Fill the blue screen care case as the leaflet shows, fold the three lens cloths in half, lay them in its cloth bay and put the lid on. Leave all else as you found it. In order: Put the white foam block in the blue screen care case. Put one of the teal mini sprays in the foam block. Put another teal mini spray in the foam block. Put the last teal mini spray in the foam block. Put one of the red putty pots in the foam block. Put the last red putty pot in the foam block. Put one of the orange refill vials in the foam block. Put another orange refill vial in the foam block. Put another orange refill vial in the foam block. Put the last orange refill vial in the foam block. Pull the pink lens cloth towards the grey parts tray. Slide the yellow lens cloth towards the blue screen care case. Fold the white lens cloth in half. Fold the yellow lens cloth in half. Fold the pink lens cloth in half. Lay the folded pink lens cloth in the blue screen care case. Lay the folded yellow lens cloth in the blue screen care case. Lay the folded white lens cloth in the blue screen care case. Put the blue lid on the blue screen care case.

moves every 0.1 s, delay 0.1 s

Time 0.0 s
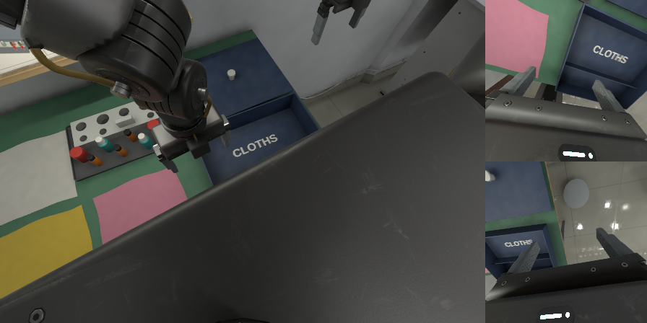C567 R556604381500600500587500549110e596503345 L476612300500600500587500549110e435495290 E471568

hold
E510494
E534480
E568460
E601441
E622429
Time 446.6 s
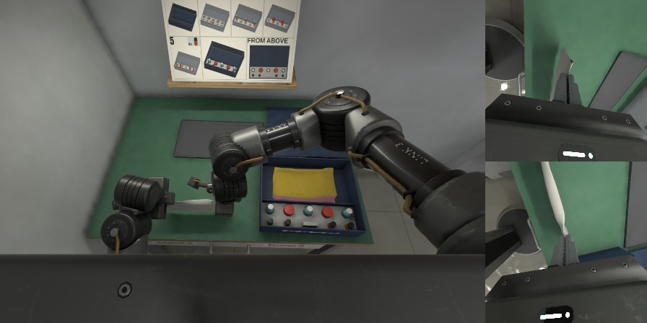C559 R482670314485598516502484599002e546585325 L440670314500597526501474596002e440642226 E500560

hold
hold
R501503505499499500500 L500503505499500500500
R501507509 L500507509498500500500
R500511513498500500500 L500510513497500500500
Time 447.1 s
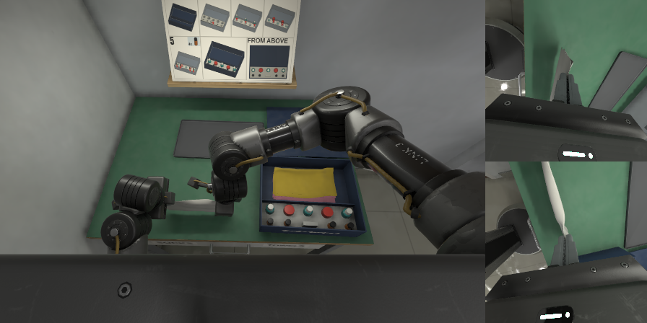C559 R482671314485598516502484599002e547585325 L440671315500597526502474597002e440642227 E500560

R500513515 L500512515496500500500
R500514517498500501500 L500514517496500500500
R501516518 L500516519496500501500
R501517520498500500500 L501517519497499501500
R500517520 L501517520497499501500
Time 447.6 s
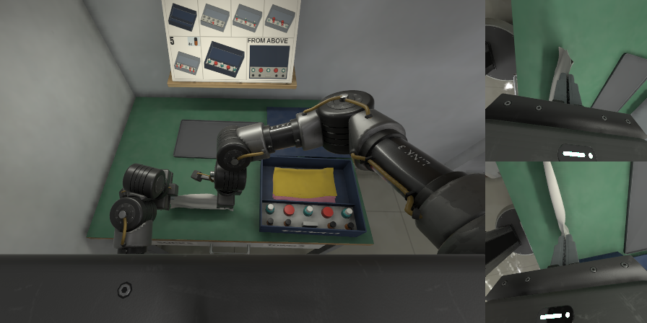C559 R482677321484598513501487599002e549588324 L440677322500598520502480598002e438643236 E500560

R500517521498500500500 L500517520497500501500
R500517520 L500517520496500501500
R501517520498500500500 L500517520496500501500
R500517520 L500516520497500501500
R500516520499500501500 L500516520497500501500
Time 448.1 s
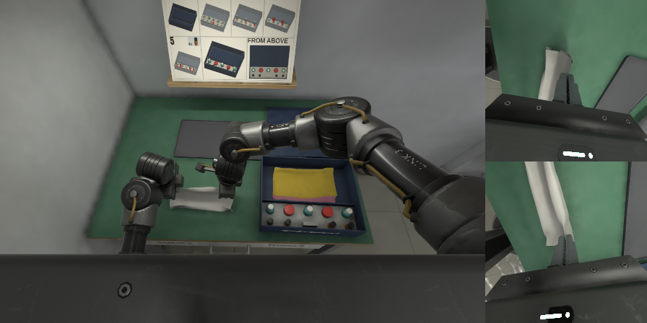C559 R482685331485598510501490600002e548590323 L440685331497599514501486599002e434642248 E500560

R500516519499500501500 L501515519498500501500
R500515519499500501500e491502497 L500515519498500501500
R500515519499500501500 L500515518498500501500
R501514519 L500515519498500501500
R500515518499500501500 L501515519498500501500
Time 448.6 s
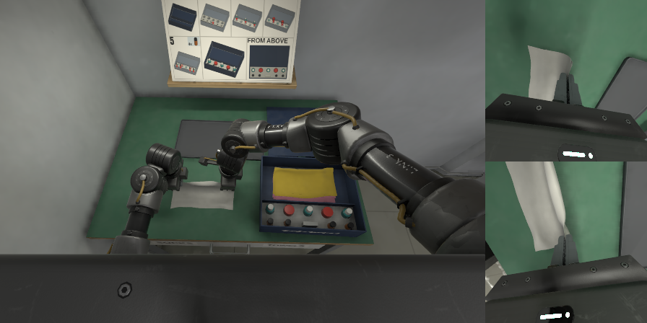C559 R482693340484598508501492600002e544592321 L440693341496599510502490599002e431641259 E500560

R500515518 L501514519498500501500
R501515518499500500500 L500514518498500501500
R500512516499500500500 L500512515498500501500
R500509512 L500509511
R500505507 L500504507499499501500
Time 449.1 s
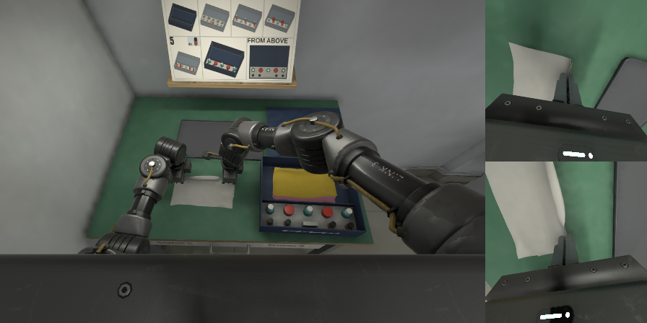C559 R482700348483598506501495600002e536595317 L440700349494600506502494600002e429638270 E500560

hold
hold
L500501500
hold
hold
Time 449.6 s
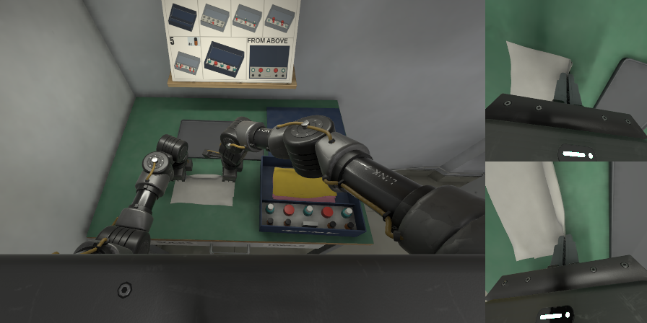C559 R482701351483598506501494600002e533596316 L440701351493600505501495600002e429637273 E500560

R500502501500500500513 L500501502500500500513
R501502502500500500515 L501501504500501500515
R501502503 L501502505
R500501504499500500504 L500501505500500500508
R499501505 L500501505
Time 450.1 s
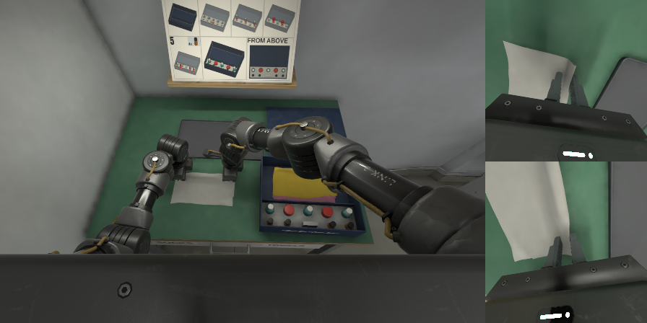C559 R483701351483598506501494600017e533596315 L441701352493600505502495600017e430636274 E500560

R499500505500500500503 L500500505500500500503
R500500505 L500501505
R501500505500500500503 L500500505500500500503
R501498504 L500497504
R501494503500500500503 L500493503501500500503
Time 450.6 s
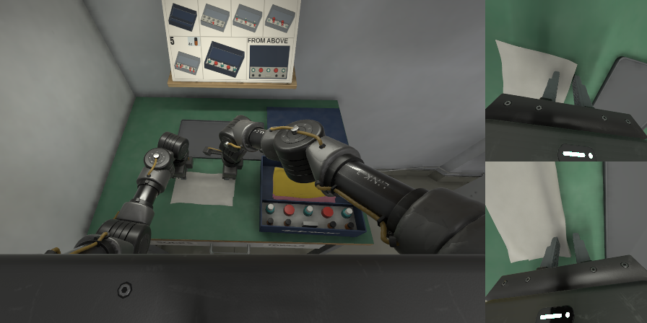C559 R483702354483598505501495600027e528596313 L441702354493600505502495600026e430635276 E500560

R500490502 L500490501
R500489500500500500510 L500489500500500500506
R500489496499501500500 L501490497498500500500
R500490493497501500508 L500491494497500500504
R501492491496501500500 L500492493496501500500
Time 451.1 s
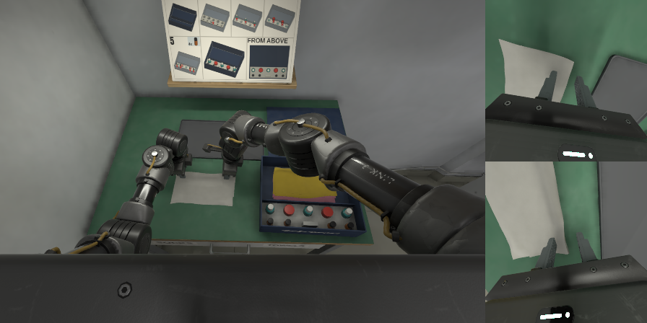C559 R482698354483598505501495600040e532594316 L441698355493600505501495600035e430635276 E500560

R500493491496500500500 L500493493496501500500
R499495493 L501495495
hold
hold
hold
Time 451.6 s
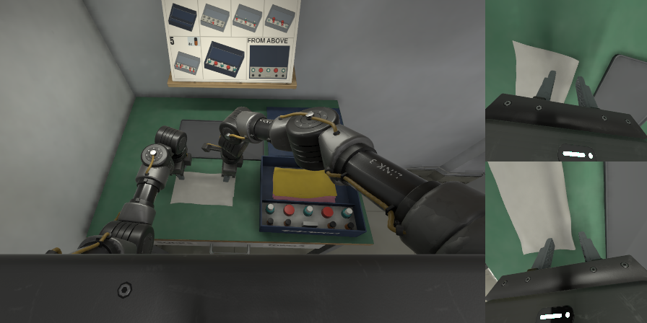C559 R482695351483599501502500600048e534592318 L441695352493600501502500600039e432636276 E500560

R500501500 L499501500
R500505500e500504500 L499505500e499504502
R500511500e500510500 L500510500e500510502
R500514500e500513501 L500514500e500514501
R500511500e501511501 L500511500e501511500
Le501505500
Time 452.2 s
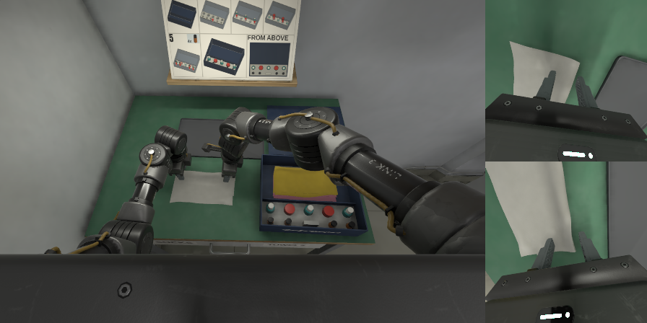C559 R483695351483599501502500600048e534592318 L441695352493600500502500600039e431636276 E500560

hold
hold
hold
hold
R500501502499500501503 L500501504499500500504
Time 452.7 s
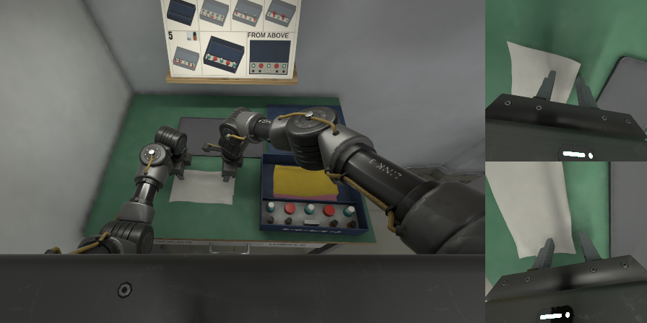C559 R482695351483599501502500600048e534592318 L441695352493600500502500600039e431636276 E500560

R500501504499500501506 L500502507499501500506
R500502505499501502500 L500503510499501500500
R500503504499501501500 L499505508498501500500
R500505502499500501500 L499505506
R499506501 L499507503
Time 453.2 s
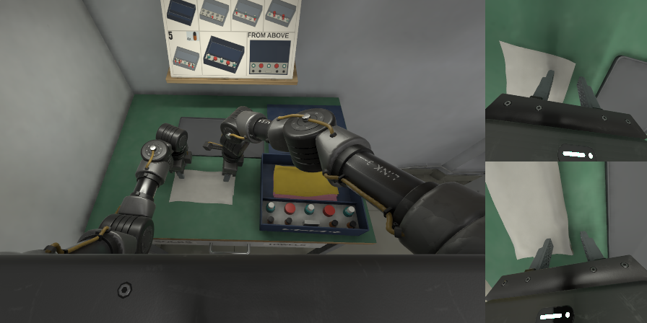C559 R483696352481598499503501600054e533593317 L440696355493600499504502600045e431634280 E500560

R500508500 L500507500
R500508500 L500507500
R500505500
L500502500
hold
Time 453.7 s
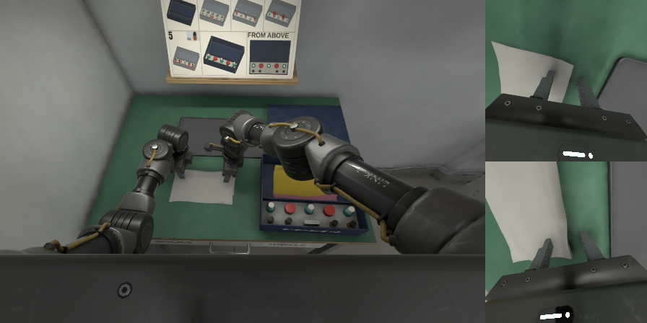C559 R482699353481598499502502600054e528595314 L440699356493600498504502600045e431633282 E500560

hold
R500501501500500500495 L500501501500500500497
R500501503500500500490
R500501504 L500501502
R500501504500500500494 L500501502501500500494
R500501504e494500497 L500501503
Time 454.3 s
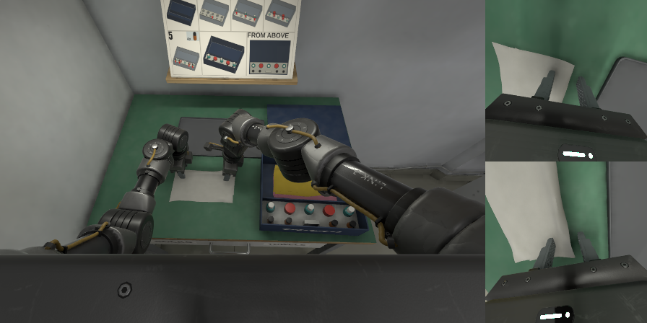C559 R482699354480598498502502600044e525595313 L440699356493600498504502600043e431633282 E500560

R500501504
Re501498501 L500501502
hold
R501501501501500500494e506497507 L500502501500500500496
R501501502e503499504 L500502501
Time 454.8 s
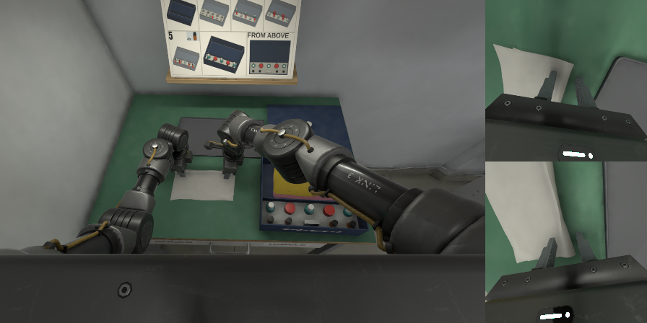C559 R482699355480598498502502600039e524595312 L440699357493600498504502600037e431633283 E500560

R501501504e500500500 L500501502
Re496501498
hold
hold
hold
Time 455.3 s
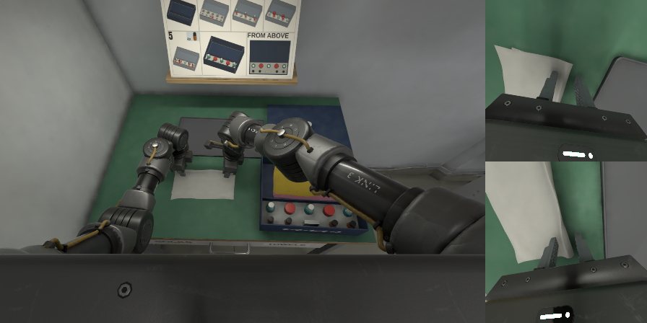C559 R483699355480598499502502600033e524594313 L440699357493600498504502600033e431632283 E500560

R500501500500500500497 L500501500500500500496
R500501499 L500502499500500500493
R500501498500500500495
R500501498500500500493 L500501498500500500492
hold
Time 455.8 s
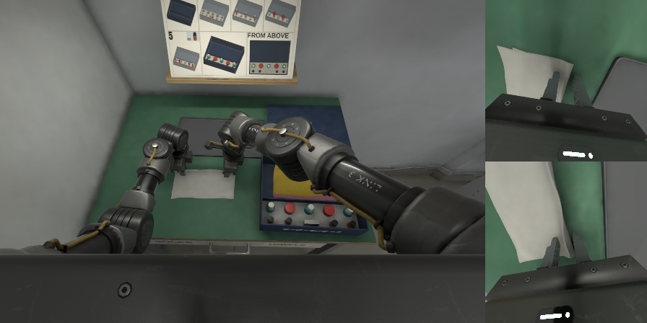C559 R483699355481598499502502600023e525594313 L440699357493600498504502600023e431633283 E500560

R500501499500500500496 L500502498500500500497
R500501498
R500501498500500500497 L500502498500500500496
R500501497 L500502497
R500502497500500500496 L500502497500500500496
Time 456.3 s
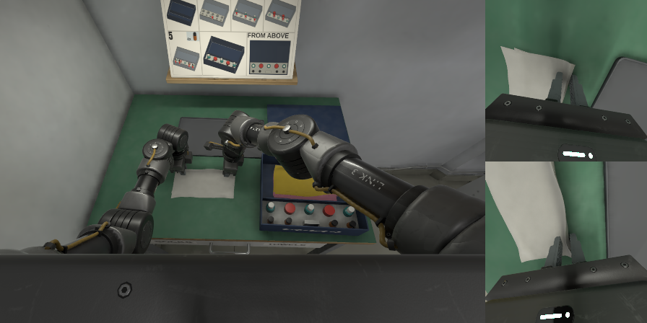C559 R482699354481598499502502600017e526594314 L440699356493600498504502600015e431633282 E500560

R500502497
R500501496500500500493 L500502497500500500494
R500501495500500500493 L500502496500500500494
R500501497 L500502495
R499501497
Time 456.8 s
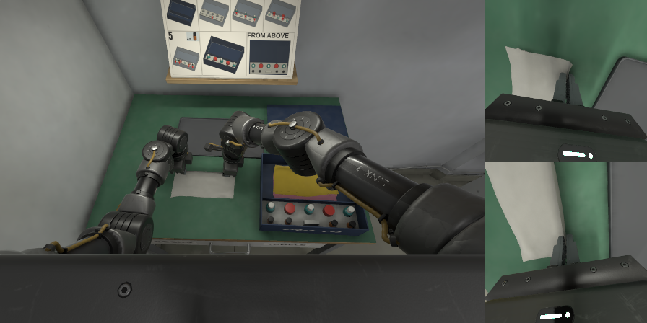C559 R483699353481598499502501600004e529593316 L440699355494600499503501600004e431634281 E500560

R499501498499500500495
hold
hold
hold
R500500499501500500500 L500500498
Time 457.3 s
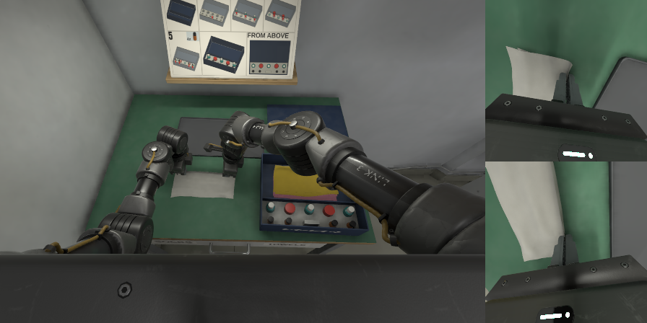C559 R483699352481598499502502600002e529593316 L440699355494600499503501600004e431634280 E500560

R500498499 L500498499500500501500
R500496500501500500500 L500496499501500501500
R500494500501500500500 L500493500502500500495
R500490500502500500500 L500489500503500500500
R501485499503500499500 L501484500503500500500
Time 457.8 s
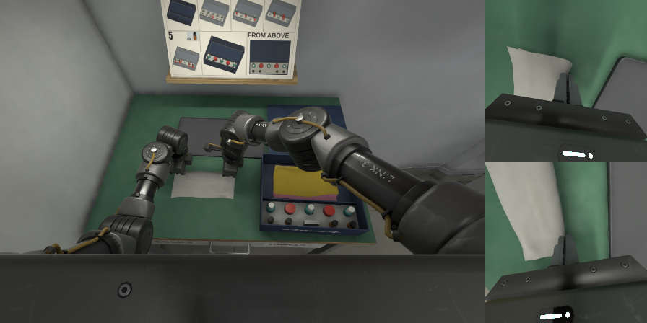C559 R483697352481598500502500600002e532592317 L440697354493600500503500600002e431634279 E500560

R501480499503500499500 L501481499504500500500
R501478499503500499500 L501478498505500500500
R501476500503500499500 L500476497506500500500
R501473499504500499500e512479514 L501473498506500499500
R501469500504500499500 L502470498507500499500
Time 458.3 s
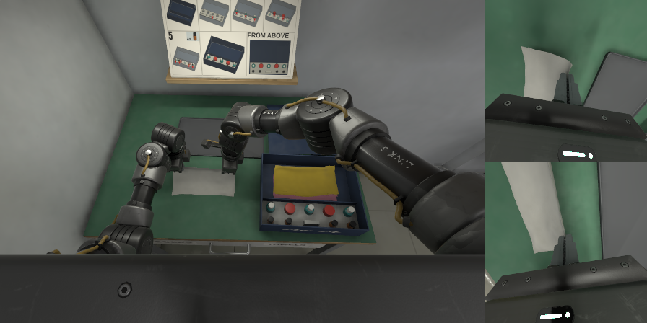C559 R483687352483598506502495600002e539585323 L441687354493599508503492600002e431636274 E500560

R503466500504500499500 L502466499508500499500
R503465500504500499500 L502465498509499499500
R503464500504500499500 L503464498509499499500
R507464501504499499500 L507464499509498499500
R511464504504498499500 L511464500510498499500
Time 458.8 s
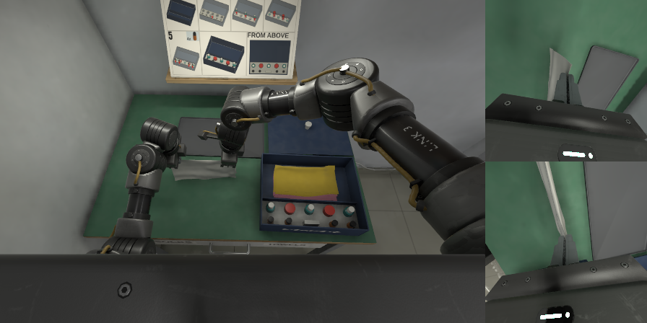C559 R484671352484598513502487599002e546574329 L442671353495597522502478598002e433639268 E500560

R516464506504497499500e518471509 L516464501510497499500
R519465508504497498500e519469508 L519465501510497499500e501500500
R525469510503495498500e523471507 L525469502509495499500e500499505
R530475511502494498500 L531475503508495498500e498499509
R536479515502493499500 L536479505507494498500e494495515
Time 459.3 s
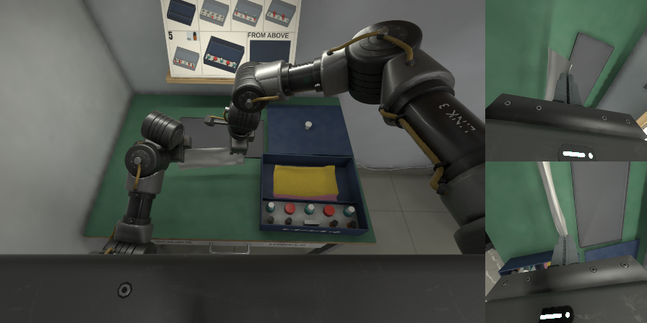C559 R493655355485597518496481598002e555561333 L451655353495593537496463593002e434639267 E500560

R539484516502493499500 L539483505506493498500e495493519
R541489518501492499500 L542488505504492498500
R540494517501491499500 L543494504502492498500
R540497518501490499500 L543497505500492497500
R539499517501491499500 L542499504500492497500
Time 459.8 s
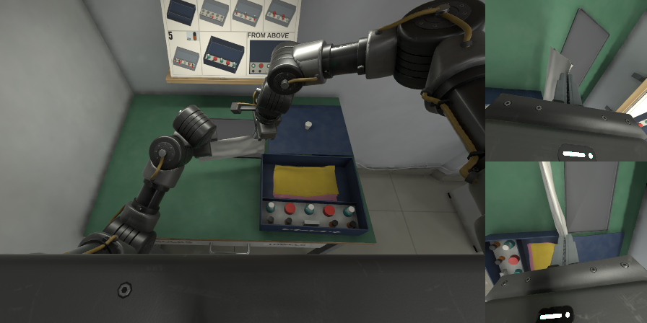C559 R511649363484597519483479596002e572553334 L470649355492590543484457589002e432635276 E500560

R536499516501492499500 L539499504500492498500
R531499514501493500500 L534500503500493499500
R524500511501494500500 L525500502500495499500
R516500508501496500500 L518500501500497498500
R508500503e505497499
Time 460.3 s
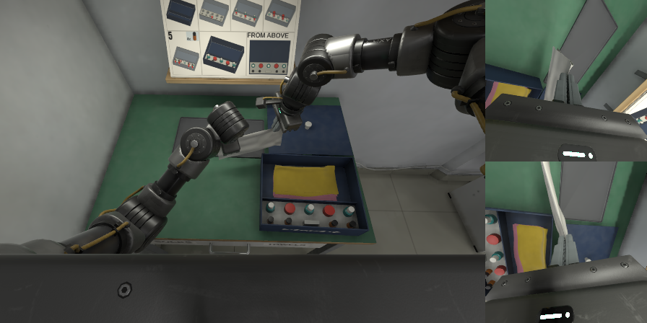C559 R526649370483597518471478593002e584551331 L485649357490590542473457586002e438630286 E500560

R503500501e501496500 L503500500
hold
hold
hold
hold
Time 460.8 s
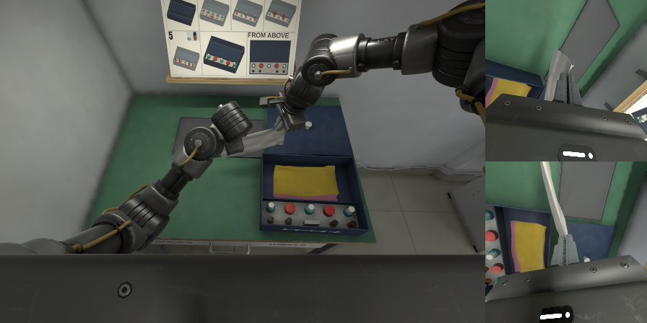C559 R527649370483597518471477593002e586550331 L487649357491590542472458586002e439630287 E500560

hold
hold
hold
hold
B500500499
B500500491
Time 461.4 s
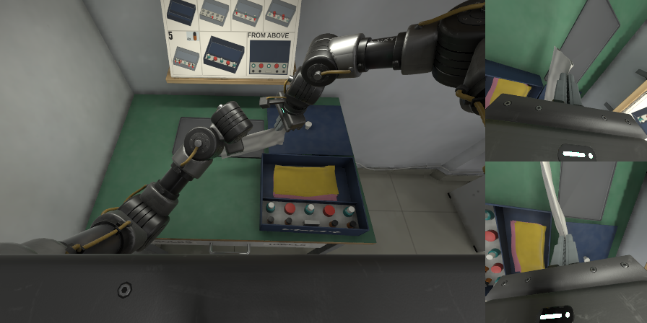C559 R527649370483597518471477593002e586550331 L487649357491591542472458586002e439630287 E500560

B500500476
L501499500 B500500458
R503499499 L503499499 B500500443
R504499499500500500500 B500500433
L503500499 B500500429
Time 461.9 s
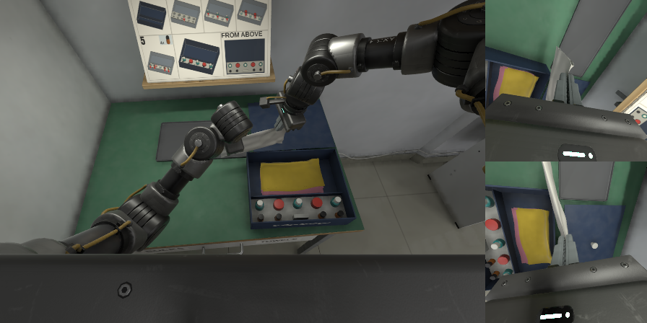C559 R528649370483597518471477593002e583550333 L488649357491591541472458586002e438630285 E500560

B500500430
B500500437
L498499500 B500500447
B500500463
R498500500 B500500480
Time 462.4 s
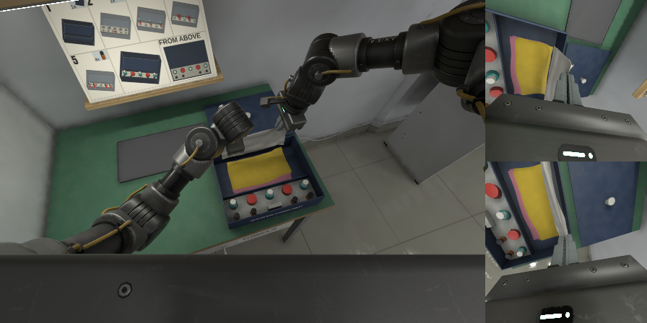C559 R528649370483597518471477593002e584550333 L487649357491590542472458586002e438630286 E500560

L498500500
R497500501 L497500500
hold
R499500500
hold
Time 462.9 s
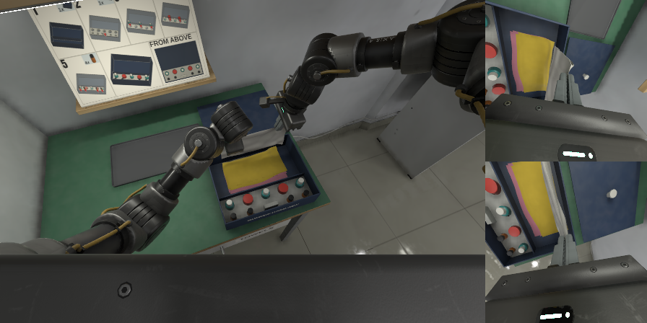C559 R528649370483597518470477593002e586550331 L487649357491591542472458586002e440630287 E500560

hold
hold
hold
hold
hold
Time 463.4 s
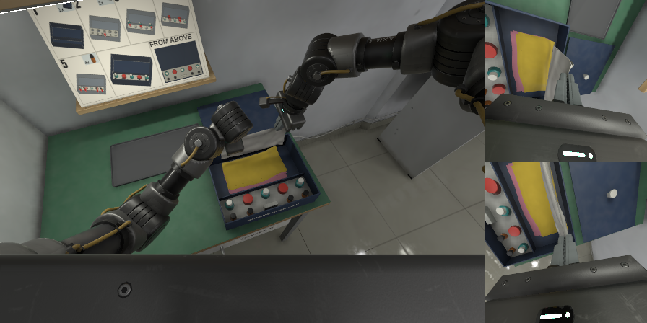C559 R527649370483597518470477593002e585550331 L487649357491591542472458586002e439630287 E500560

hold
hold
hold
hold
hold
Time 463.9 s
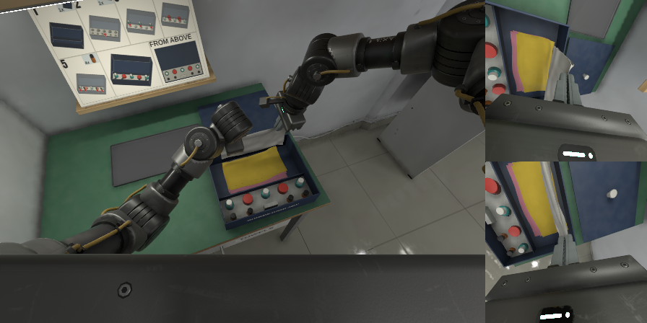C559 R527649370483597518470477593002e585550331 L487649357491591542472458586002e439630287 E500560

hold
hold
hold
R501503496 L501503496
R503507491 L503507491499500500500
R505513484 L505513484e493504494
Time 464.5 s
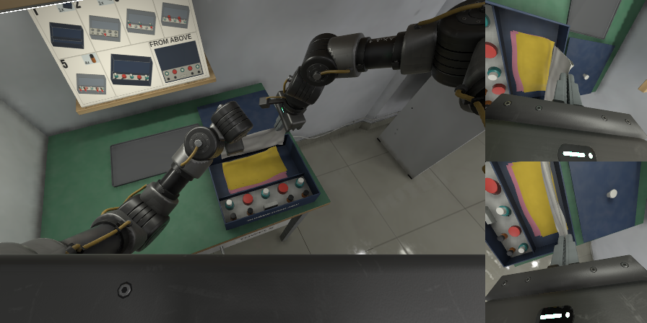C559 R527649370483597518470477593002e585550331 L487649357491591542472458586002e439630287 E500560

R506516480 L506516480498500500500e491504493
R507518478500499500500 L506518478498500500500e490505492
R507518478 L507518478497500499500e494505491
R507518478 L507518479497500499500
R507517479 L507517479497500499500
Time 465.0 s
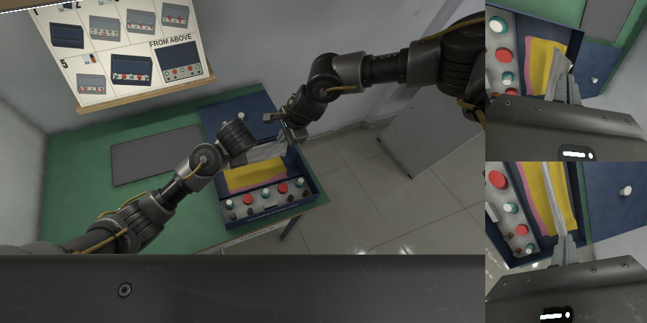C559 R530656361483597518470477593002e590555330 L490656348491592539472460587002e436632284 E500560

R507516479 L507516479498500499500e495504492
R506516480 L506515480498500499500
R505514484 L505514484498500499500
R504513488499500499500 L504513488497500499500
R503511492 L503512491497500499500
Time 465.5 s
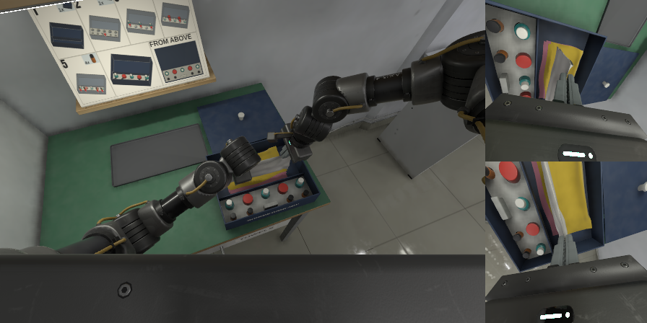C559 R533664352483597518470477593002e594561328 L493664339492593535471464589002e434634280 E500560

R502510494498500499500 L502510493497500499500
R501507496 L501507496
hold
hold
hold
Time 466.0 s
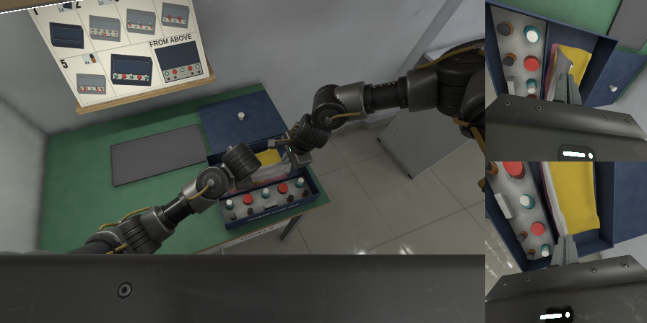C559 R534668349484597516469480593002e594564327 L494668336493594532470467590002e435635277 E500560

hold
hold
hold
hold
hold
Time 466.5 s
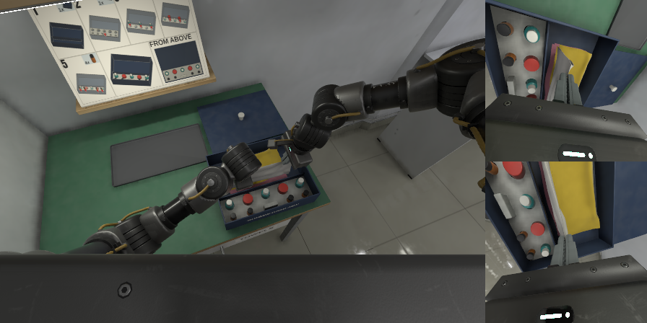C559 R534668349484597516469480593002e594564327 L494668336493594532470467590002e435635277 E500560

hold
hold
hold
hold
R499504502 L499504503499500500500
R498509505 L498509506497500499500
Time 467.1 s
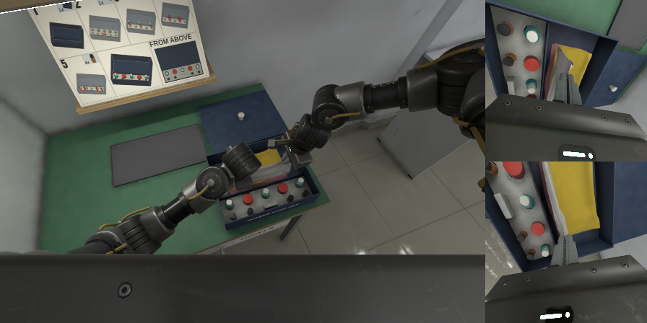C559 R534668349484597516469480593002e594564327 L494668336493594532470467590002e435635277 E500560

R497514509 L496514510496500499500
R496516513 L496515512496500499500
R495516515499500500500 L495516515497500499500
R494516516e483509503 L495516516497500499500
R494516517499500500500 L494516516497501498500
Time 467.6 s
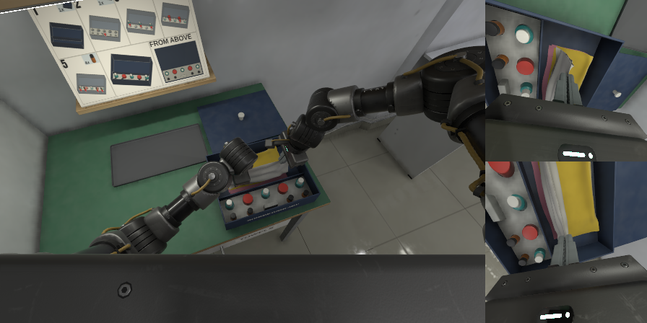C559 R532674354484597516469480593002e590568328 L492674341494596527470473591002e438636275 E500560

R494517517499500499500 L494516517497501498500
R494516517 L494517516497500499500
R494516517499500499500 L495516517497500499500
R495516516499500500500 L494515517497500499500
R495514517 L494514517
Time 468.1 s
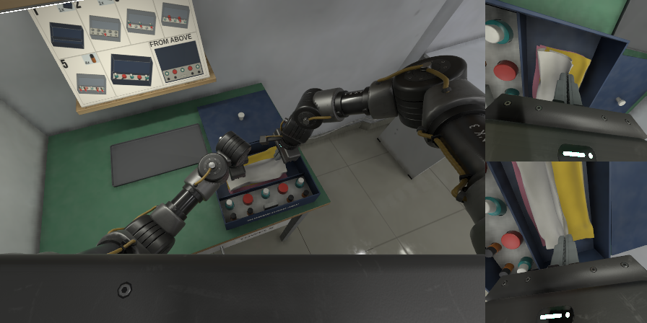C559 R530682362485598513469482593002e581573329 L490682349497598521470479593002e443635276 E500560

R495514516 L495513516499500499500
R494514516500500500500 L495514516499500499500
R495514515 L495514515498500499500
R494514515499500500500 L494514515498500500500
R496512514 L495511513498500500500
